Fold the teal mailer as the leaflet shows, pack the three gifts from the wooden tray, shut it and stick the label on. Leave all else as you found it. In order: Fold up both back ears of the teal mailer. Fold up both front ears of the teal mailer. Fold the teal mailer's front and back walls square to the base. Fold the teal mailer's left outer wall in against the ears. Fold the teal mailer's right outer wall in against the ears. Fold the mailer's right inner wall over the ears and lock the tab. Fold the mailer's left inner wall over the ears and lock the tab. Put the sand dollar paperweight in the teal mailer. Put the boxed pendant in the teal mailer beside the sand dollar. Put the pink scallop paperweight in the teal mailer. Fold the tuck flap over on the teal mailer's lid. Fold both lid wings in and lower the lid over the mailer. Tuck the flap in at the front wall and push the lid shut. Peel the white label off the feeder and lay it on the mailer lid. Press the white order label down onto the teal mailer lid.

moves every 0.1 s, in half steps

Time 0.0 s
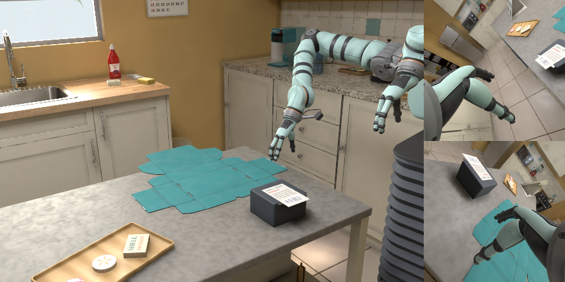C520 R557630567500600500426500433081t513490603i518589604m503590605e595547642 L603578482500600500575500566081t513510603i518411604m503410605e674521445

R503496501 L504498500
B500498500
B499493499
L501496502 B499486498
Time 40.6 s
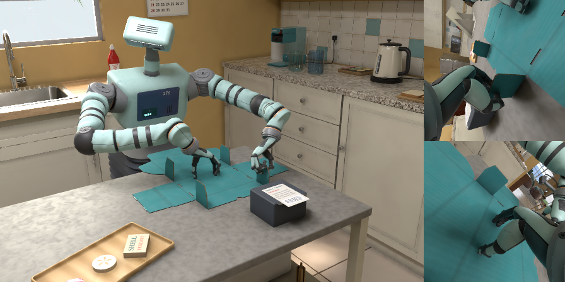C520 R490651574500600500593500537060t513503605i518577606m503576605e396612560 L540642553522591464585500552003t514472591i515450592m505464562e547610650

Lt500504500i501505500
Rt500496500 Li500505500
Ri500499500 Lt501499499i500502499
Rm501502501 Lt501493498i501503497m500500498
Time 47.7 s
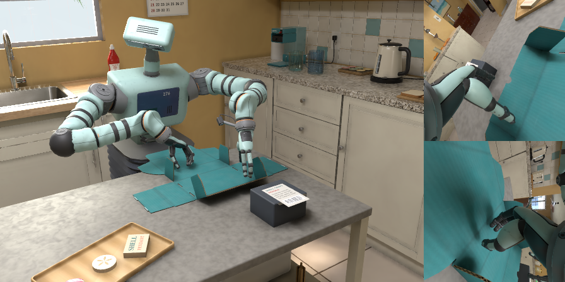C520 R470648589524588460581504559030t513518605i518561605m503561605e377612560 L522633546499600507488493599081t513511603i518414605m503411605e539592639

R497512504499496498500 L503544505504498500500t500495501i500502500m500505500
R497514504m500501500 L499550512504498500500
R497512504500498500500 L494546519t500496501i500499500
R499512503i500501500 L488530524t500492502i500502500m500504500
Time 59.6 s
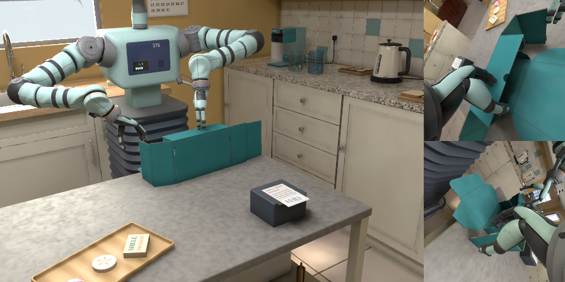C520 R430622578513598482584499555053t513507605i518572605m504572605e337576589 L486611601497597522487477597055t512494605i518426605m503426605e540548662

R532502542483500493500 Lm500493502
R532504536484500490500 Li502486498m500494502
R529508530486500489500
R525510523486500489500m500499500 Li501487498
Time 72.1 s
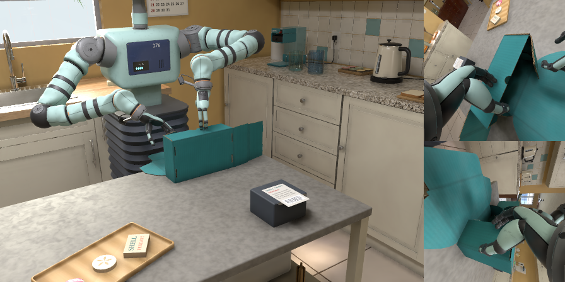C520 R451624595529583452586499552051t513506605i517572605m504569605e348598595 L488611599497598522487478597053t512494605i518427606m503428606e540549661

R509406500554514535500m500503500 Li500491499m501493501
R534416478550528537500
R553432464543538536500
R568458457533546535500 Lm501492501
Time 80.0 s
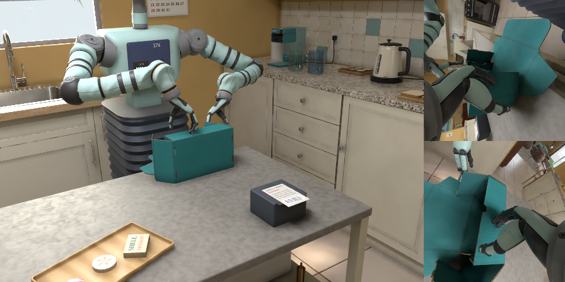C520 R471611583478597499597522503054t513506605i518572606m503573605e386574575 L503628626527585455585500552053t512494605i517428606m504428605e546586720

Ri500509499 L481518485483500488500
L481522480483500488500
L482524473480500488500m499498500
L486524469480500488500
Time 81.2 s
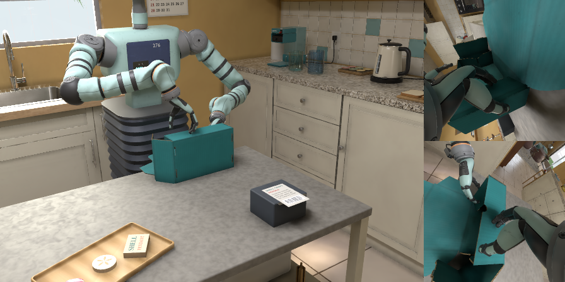C520 R471611583478598499597522503054t513506605i518573605m503573605e386574575 L503639607542558430585500552054t512494605i517428606m504425605e531607716

Rm501509502 L516504483m499500502
Lm499502501
hold
Lm499504500
L504500496t500498500i500501500m500500499
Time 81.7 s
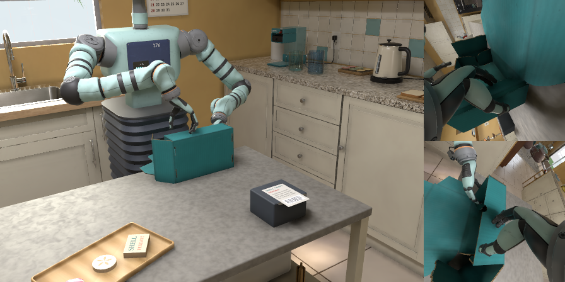C520 R471611583478597499597522503054t513506605i518572605m503573605e386574575 L504639606542558430586500552055t512494605i517428606m503425606e532607715

Rm501509503 L510502493t500492500i500506500
Ri498507500 L515502490t500489500i500511500
L519502488t500489500i500511500
L521502489t500490500i500509500
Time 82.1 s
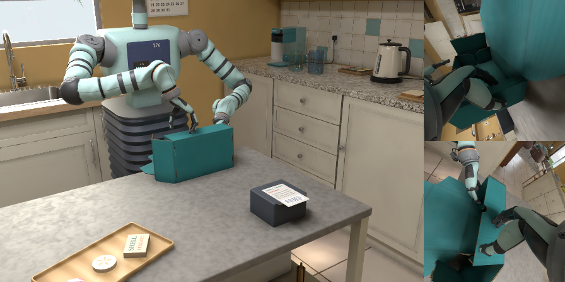C520 R471611583478598499597522503053t513506605i518572605m503572605e386574575 L506639605542558430586500552041t513483605i518435606m503424605e533606714

L521502489t500490499i500499499
L521502489t500497499
L518502491t500497500
L516504492
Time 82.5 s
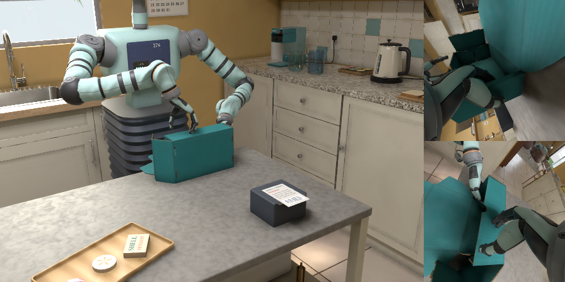C520 R471611583478598499597522503053t513506605i518572605m503572605e386574575 L510640603542558430586500552036t513477604i518432605m503424605e535604713

L514502493i500501500
L511502495t500498500i500501500
Lt500497500i500501500
L504500496i499501500
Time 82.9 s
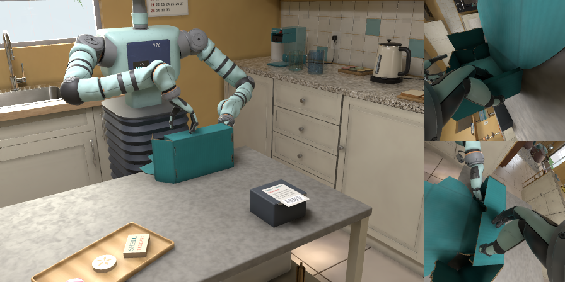C520 R471611583478598499597522503053t513506605i518572605m503572605e386574575 L511640603542558430585500552034t513474605i518430605m503424605e536603712

Lt500498500i499501500
Rm502509502 Lt500497500i499501500
Lt500497500i500501500
Lt500497500
Lt500497500
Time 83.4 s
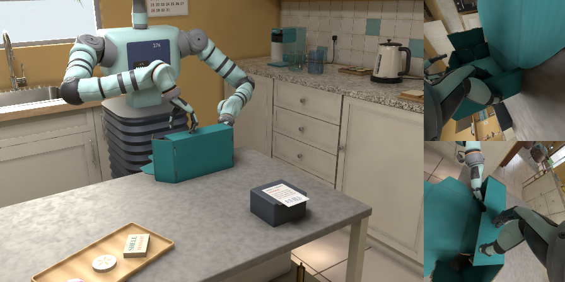C520 R471611583478598499597522503053t513506605i518572605m503572605e386574575 L511640603542558430585500552031t513470605i518430605m503424605e536603712

L504500498500500500500t500497500
L504500498500506500500t500497500
Ri498507499 L504500498500512500500t500496500
L505500497500516500500t500497498i499504500m500502500
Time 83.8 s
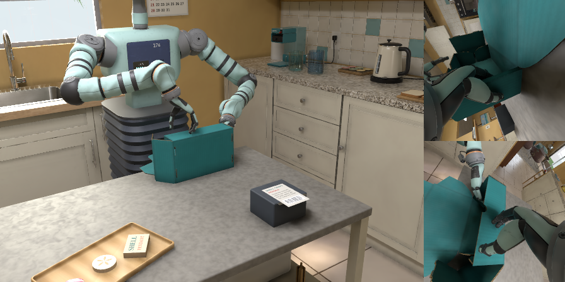C520 R471611583478597499597522503053t513506605i518572605m503572605e386574575 L511640603538557427589500547029t513468605i518429605m503424605e538600711

L505500497502518499500t502483492i499514499m500507500
L504500498503520501500t504471484i499524496m500512499
L502498499501518502500t504468480i500527494m500513498
L499498498501516502500t504468480i500521494m500510498
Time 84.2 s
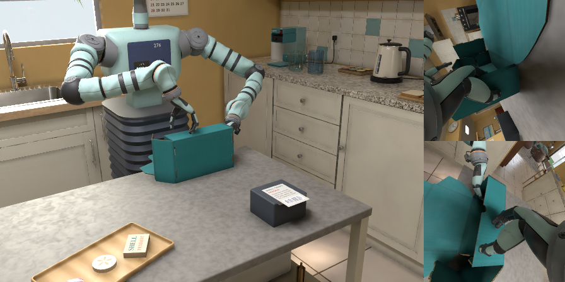C520 R471611583477597499597523503051t513506605i518570605m504570605e387574575 L512640603528557423594500535008t514461602i518444604m503437604e546589707

L494496496501514502500t504470481m500507499
R492524497i498510500m501512502 L492496497
Lt503471482i499515495
Rm501513502
hold
Ri499510500 Li500516495
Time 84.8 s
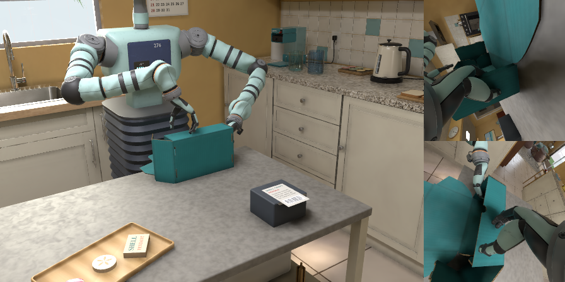C520 R471611583477597499597523503052t513506605i517571605m503571605e387574575 L513640603525557422595500531004t514459602i517443604m503442603e549583704

Ri499511500m502514502
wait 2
Ri499511499 Lt501482490i500510497
Rm501514501 Lt500497499i500502500
Lt500501500i500499500m500499500
Lt500500499i500498500m500498500
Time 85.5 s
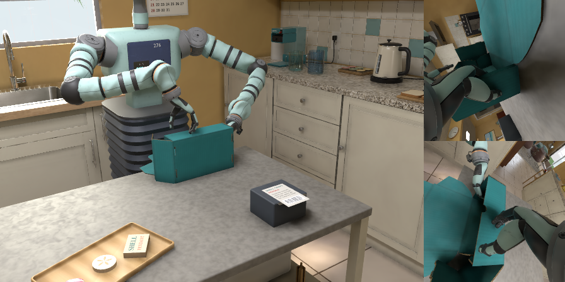C520 R471611583477597499597523503053t513506605i517572606m504572605e386574575 L512640603525557422595500531009t514463604i517442605m503442603e549583704

Lt500499499i500498500m500497500
Lt500498499i500498500m500497500
Lt499508499i500492500m500492501
Lt499520499i500488500m500489501
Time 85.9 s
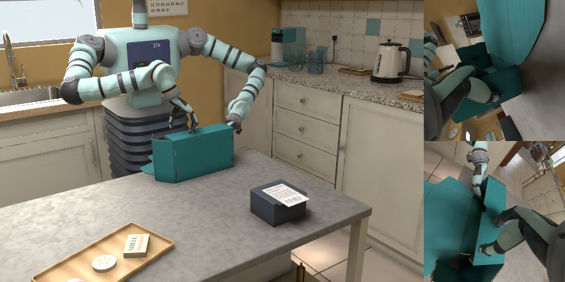C520 R471611583478597499597522503054t513506605i518573605m504573605e386574575 L511640603525557422595500530018t514467604i517437605m503437603e549583703

Lt498524499i500487500m500490501
Lt499516500i500494500m500493501
Ri499509499m501512501 L501500497500496500500t500505501i501501500m500495501
L500500496500488500500t500499501i501505500m500497501
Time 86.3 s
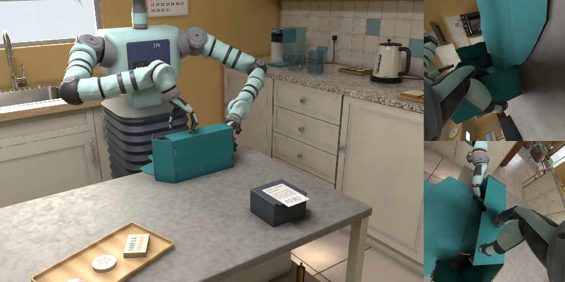C520 R471611583478597499597522503054t513506605i518573605m504573605e386574575 L511640603525557422595500531049t513488604i517427605m503425605e548584704

Ri499508499 L498500496500480500500i500506501
Rm501512501 L500500496500472500500m500502500
L502500495500468500500i500504500m500505500e430596535
L502500495500464500500i500504500m500506500
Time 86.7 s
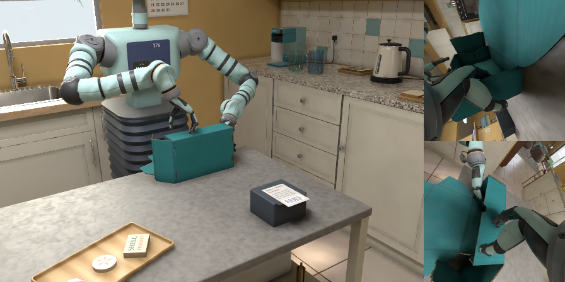C520 R471611583478597499597522503054t513506605i518573605m504573605e386574574 L511640602539558428588500548045t513486604i518431606m503426605e538601711

Ri500508500m501511502 L502500495500462500500m500506500
L501500493499464498500
Ri500507500 L501502493499468498500m500504500
L502500495500472500500
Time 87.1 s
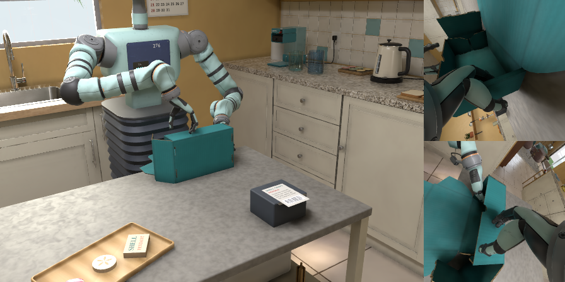C520 R471611583478597499597522503054t513506605i518573605m504573605e387574574 L511640602557558441572500569041t513486604i518434606m503431605e520616713

L503500496500478500500i500499500
Li500499500
Ri500506500m500510502 Li500501500
hold
Lt500497500i500505500m500501500
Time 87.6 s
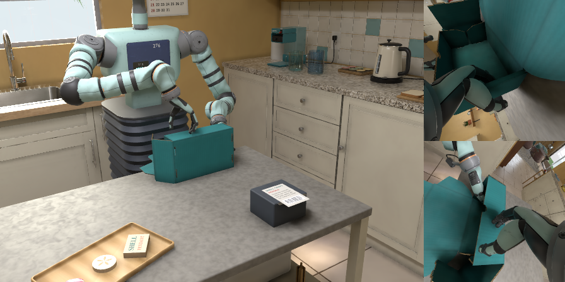C520 R471611583478598499597522503054t513506605i518573605m504573605e387574574 L512640602562557447565500576040t513486604i518435606m504432605e514620713

Lt500496500i500506500
Rm500510502 Li500506500m500501500
Lt500496500i500501500m499500500
Lm500499500
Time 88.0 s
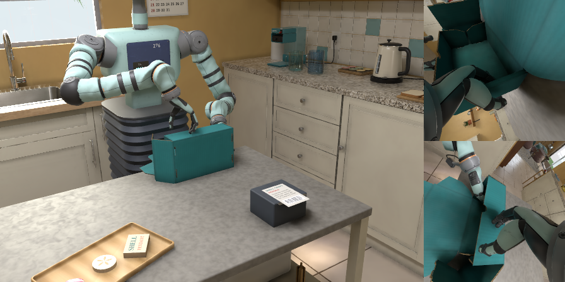C520 R471611583478598499597522503053t513506605i518572605m504572605e387574574 L511640602562557446565500576034t513482604i518437606m503432605e514620713

Lt500497500m500499500
Lt500497500
Ri500506499 Lt500497500
Lt500497500
Lt500497500
Lt500497500
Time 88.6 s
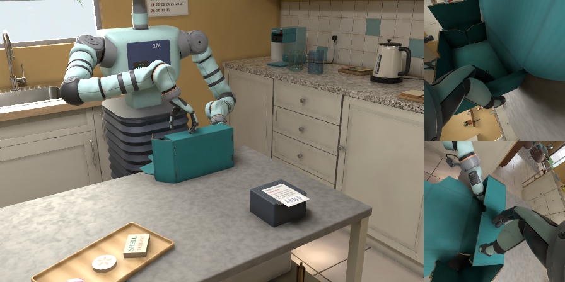C520 R471611583478597499597522503053t513506605i518572605m504572605e387574574 L512640602562557446565500576030t513476604i518437606m503431605e514620713

L503500496502498499500t500497500
Ri500506500
Lt500498500
Lt500498500
Rm499510502 Lt500497500
Ri500505501
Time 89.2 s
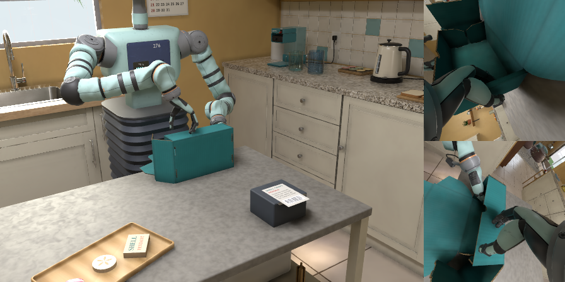C520 R471611583478597499597522503053t513506605i518572605m504572605e387574574 L512640602563557447565500576026t513472604i518437606m503431605e513620712

Lt499497500
hold
Lt500497500
Lt500497500
Lt500497500
Lt500497500
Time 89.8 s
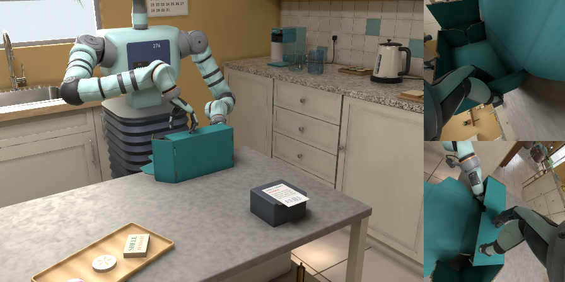C520 R471611583478598499597522503053t513506605i517572606m503572605e387574574 L512640602563557447565500576022t513468604i518437606m503431605e513620712

Lt500498499i500505499m500502500
Lt502484493i499515497m500507499
Lt504472484i499523493m500512497
Lt505470482i499524492m500511497
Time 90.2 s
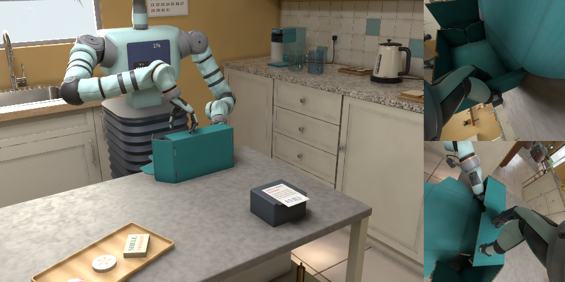C520 R471611583478597499597522503052t513506605i517571606m503571605e387574574 L512640602563557447564499576007t513463602i518446604m503440604e514620713

Rm500511502 Li499515494
Ri501506499 Lt505473482i499516493
Lt505471482i499519493m500505499
Lt505470481i500519492
Ri501507500m500512502
hold
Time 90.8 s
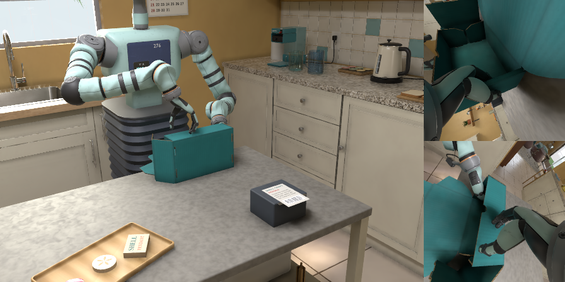C520 R471611583477597499597523503052t513506605i518571605m504571605e387574574 L512640602563557447565500576005t512462602i517446604m503443603e514620713

Rm500513502
hold
L496498496500502500500
L496498496500508500500
L496498497500512500500
Rm500513501 L496498497501516502500
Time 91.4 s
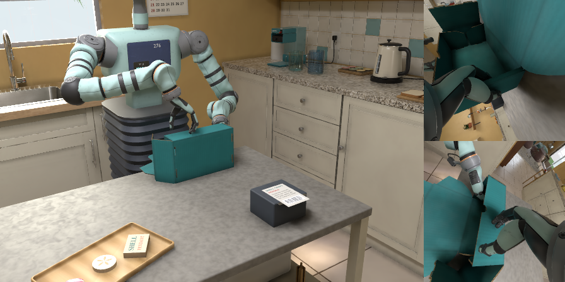C520 R471611583477597499597523503052t513506605i518571605m504571605e387574574 L512640602560557444568500573005t512462602i517446604m503443603e517618713

Ri501508500m499514501 L496498497501518502500
L495498498500520500500
L495498498500522500500
L496498500501524502500
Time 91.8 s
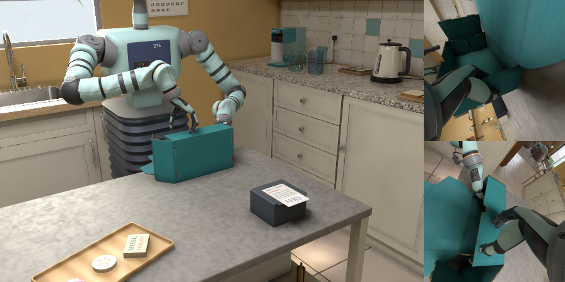C520 R471611583477597499597523503052t513506605i518571605m504571605e387574574 L512640602552557436578499563004t512462602i517446604m503444603e527612713

L494498501501522502500
Rm499515501 L494498501501522502500
L494498501501524502500
L494498501501524502500
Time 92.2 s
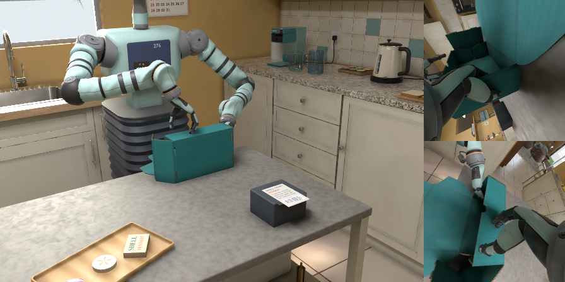C520 R471611583477597499597523503053t513506605i518572605m504571605e387574574 L512640602541557429587499549004t512462603i516447604m503445603e537602712

L496498500500522504500i501518493m500502499
L496498500500522504500
L496498500502522504500
Rm499515501 L494498501504520503500
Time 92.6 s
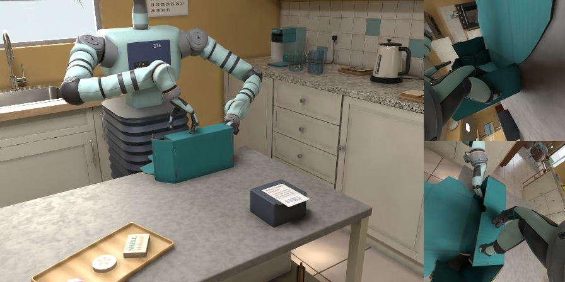C520 R471611583477597499597523503053t513506605i518572605m504572605e386574574 L512640602531556423593499536004t513463603i520447605m503446602e545591708

Ri500508500 L494500501504514503500
L496500500
hold
L494500501
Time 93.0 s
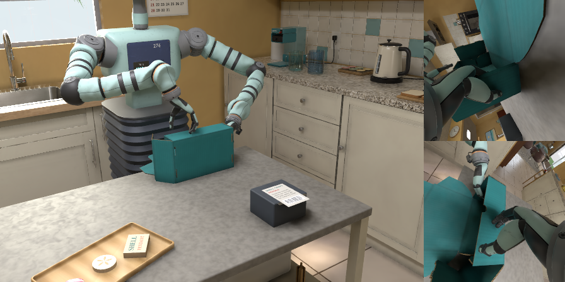C520 R471611583478597499597522503053t513506605i518572605m503572605e386574574 L512640602527556422595499532004t514463603i520447605m503446602e547586705

Ri501508500
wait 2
L491500500504496503500
L491500500502488504500
L491500500502482504500
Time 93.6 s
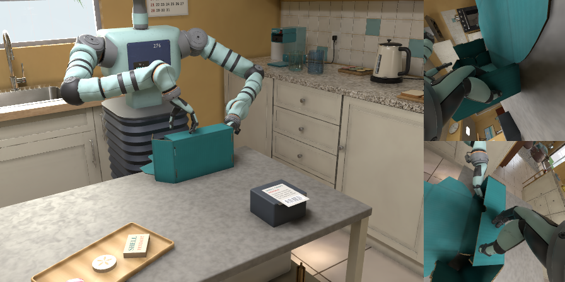C520 R471611583478597499597522503053t513506605i518572605m503572605e386574574 L512640602530556423593500536004t514463603i520447605m503446602e545591708

L490500498504478503500
L490500498504478503500
L490500498503480501500
L492500497503486501500
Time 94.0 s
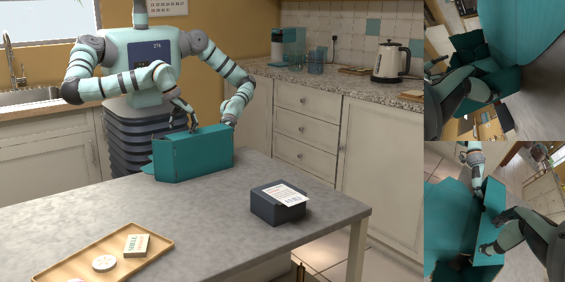C520 R471611583478597499597523503053t513506605i518572605m503572605e386574574 L512640603541556428586501550004t513463603i520447605m503445602e536603713

hold
hold
hold
R495524498 L495498498
Re508510498 Le502510499
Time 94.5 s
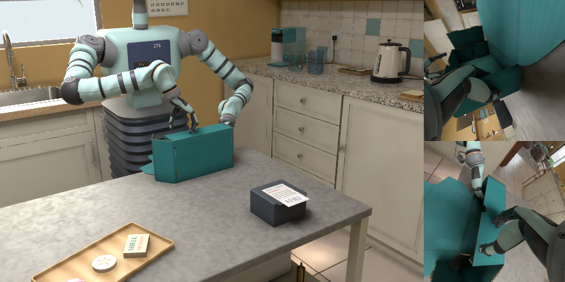C520 R471611583478597499597522503053t513506605i518572606m503573605e386574574 L512640603543557430585501553004t513463603i521447605m503446602e534605713

R496522497e510514493 Le506518499
Ri501508499e511518490 L493496499e510522497
Re510518488 Le512524496
Rm499514502e511518486 Le515528495
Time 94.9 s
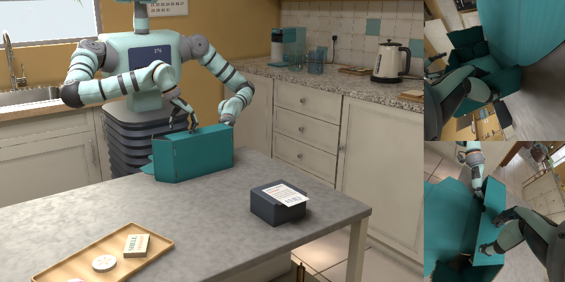C520 R471611583478597499597522503053t513506605i518572605m503572605e387576572 L512640603543557430585501553004t513463603i521447605m503446602e536610713

Re512520485 Le517530494
Re512520485 Le516530492
Re511520486 Le516530492
R494522496i501509500e511518486 L495498498e515528490
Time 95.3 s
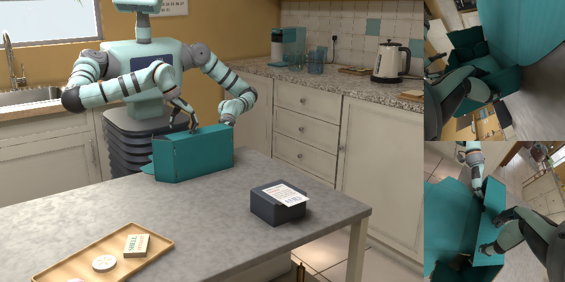C520 R471611583478597499597523503053t513506605i518572605m503572605e388580568 L512640603543557430585500553004t513463603i521447605m503446602e539616712

Re512518487 Le515524490
R495524498m499515502e511516490 Le513520491
Re510514493 L495500498t506470480i496519492m501502499
R496526497
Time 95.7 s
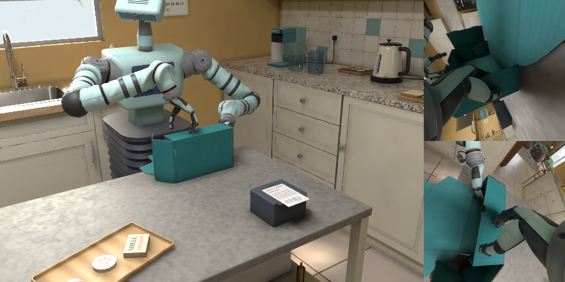C520 R471611583478597499597522503053t513506605i518572605m504572605e389582566 L512640603543557430585501553004t513463603i519447605m504446602e542621710

hold
L495498498
Li501518492
hold
hold
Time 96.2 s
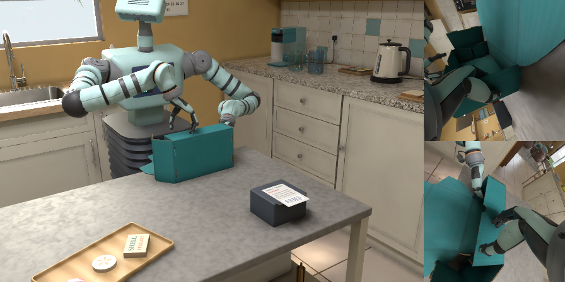C520 R471611583478597499597522503053t513506605i518572605m504572605e389582566 L512640603543557430585500553004t513463603i518447604m504445602e542621710

R497508495 L493496495
R500492491i500509500 L493496490503500501500
R508474480502504504500m499514501 L493496490
R514458470501506497500i499496500m499510500 L495494494505502502500
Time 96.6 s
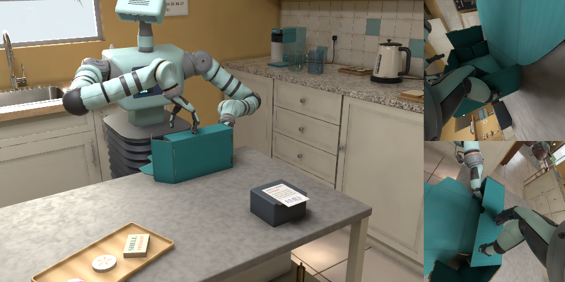C520 R472608580476597500597524502063t513506605i518580605m503584607e391579565 L512640601543558431585500553004t513462603i518446604m504445602e542621708

R521452458498508492500i500492500m500493499 L499492498513502507500t505476487i499515495m500501500
R531454446499512489500i500493500m501487499 L501490497521500514500t505479488i499514495m499500500
R544468442501516488500i500496500m501488498 L500488496531500520500t505475486i498516494m500502500
R555486441503518487500 L501488497539500525500t505473483i498519492m500504499
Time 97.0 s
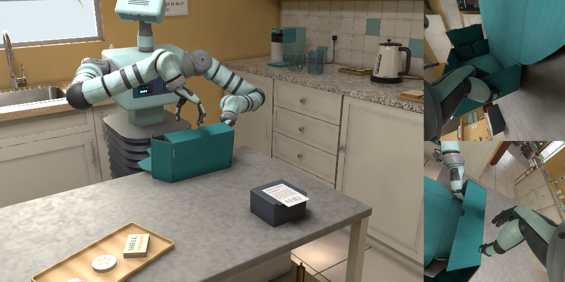C520 R480599569483598502598517494055t513506605i518573605m503575606e395575566 L511639600537572440585500552004t513462603i518446605m504444602e547614702

R563506452505520488500 L499488498545500527500t506471481i499520491e528444445
R565518469507520492500 L497490499548500529500t507469481i500522491m500506498e520450443
R559524484507518496500 L496492502548500529500
R551526494506514499500 L495494503547500530500
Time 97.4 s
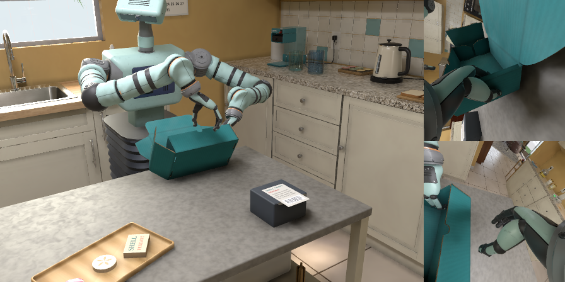C520 R494602561488599511597514481053t513506605i518572605m503573605e406577568 L511638601520593470585499553003t513461603i520446605m504444602e552603691

R530518501504508498500 L493500504547500530500
L495506503547500530500
L496510500547500530500
R496504502 L496514497547502530500
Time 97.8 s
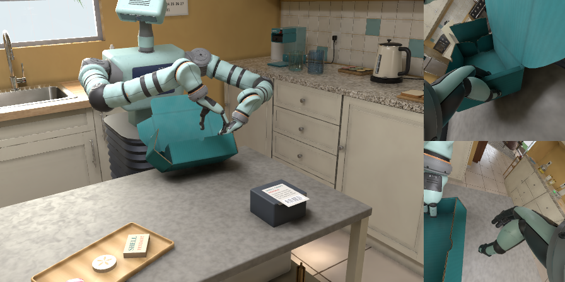C520 R498605561489599513596513477053t513506605i518572605m503573605e410578570 L510640602497600505585500552003t513462603i521447605m504444603e551598680

R494528505 L498516496546502528500t506471482i496518492m500505498
R491554509 L498516496542500526500t507469479i496521491m500507497
R489574510 L498518496538498521500
R488582511 L499518498532500520500i499521491
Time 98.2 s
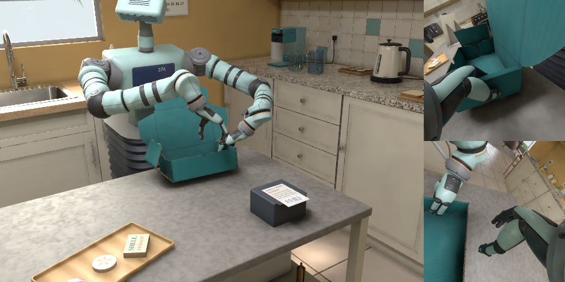C520 R497616562489599513597513477053t513506605i518572605m503573605e407585570 L509644602478591536585500552003t511461603i514446605m504444603e546598669

R488576513 L497514499526500516500
R490564512 L498510501519500511500
R493538508 L498504501509500504500
hold
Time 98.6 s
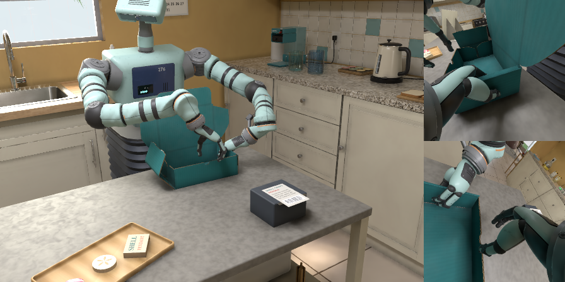C520 R495629564489599513597513477053t513506605i518572605m503573605e404593571 L509646602470582549586500552003t511461603i514446605m504444603e542599663

hold
hold
L499504503
hold
R496496502
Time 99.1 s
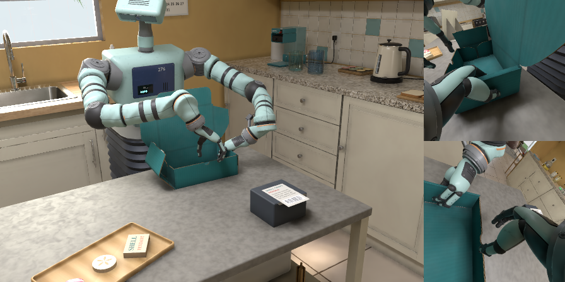C520 R495630564489599513597513477053t513506605i518572605m503573605e405593571 L509646602470583548586500552003t511461603i514446605m504444603e542599663

hold
hold
hold
R488514504499506498500e490520503
R479532506498512496500
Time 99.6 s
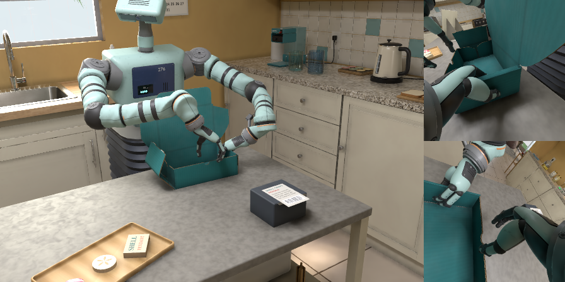C520 R494631565490599512596513476053t513506605i518572605m503573605e403595571 L509646602470583548586501552003t511461603i514446605m504444603e542599663

R478534509498512496500
R479528511501508497500
R485518514501506497500
R489508514
